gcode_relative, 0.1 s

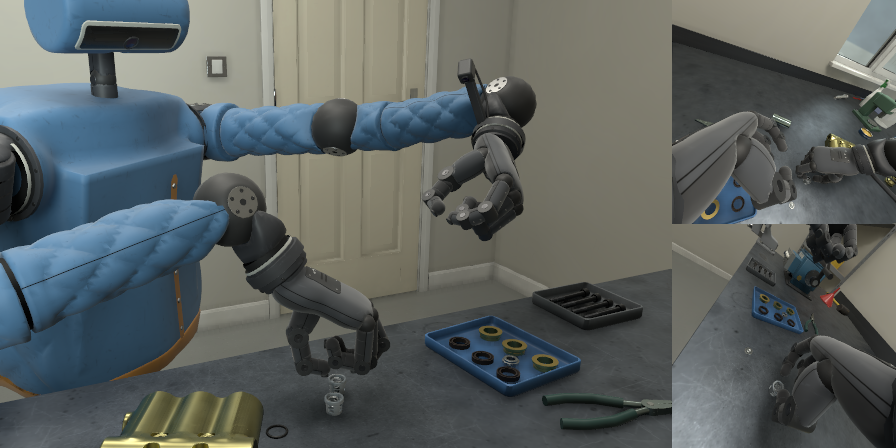R 548 -208 23, 2 1 -100, 93 35 2, 9, tips 17 29 108, 26 64 109, 6 44 73, -13 40 65. L 630 -93 176, -62 -53 -58, -74 64 20, 11, tips 17 -27 107, 26 -65 109, 6 -43 75, -13 -40 67. Camera 757 -779 365, -34 90 -27, 94 35 0

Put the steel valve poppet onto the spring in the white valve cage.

T1 G91 G1 X0.4 Y6.5 Z13.7 A0.1 B-0.2 C-1.0 S8.6
T1 M100 (ring) 0.1 -0.2 0.9
